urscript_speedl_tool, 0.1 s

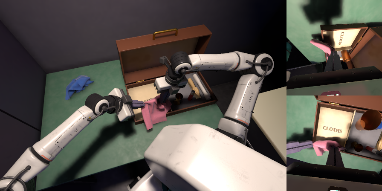R 92 622 360, -13 99 1, 93 13 33, 2. L -13 618 332, 56 74 39, -44 -13 89, 3. Base. Camera 1584, 0 85 53, 100 1 0

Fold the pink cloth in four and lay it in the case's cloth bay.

speedl(in_tool([0.114, 0.020, 0.082, -0.02, 0.11, -0.06]), a=5) # right
rq_move(255) # right
speedl(in_tool([0.048, 0.103, 0.074, 0.00, 0.00, 0.00]), a=5) # left
rq_move(255) # left
set_base([0.000, 0.000, 0.00])
